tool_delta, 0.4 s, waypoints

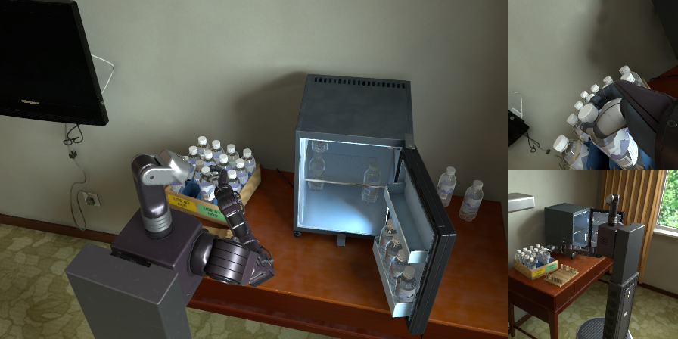R -214 1216 1378, -81 15 57, 57 0 82, 23, tips 12 20 104, 20 56 106, 5 54 105, -9 36 47, -18 35 43. Base. Camera 1425, -2 66 75, 100 3 0

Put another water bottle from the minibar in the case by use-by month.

R459499507500499499485t504520495i499489497m499491496r500499500l500500500 B500500500
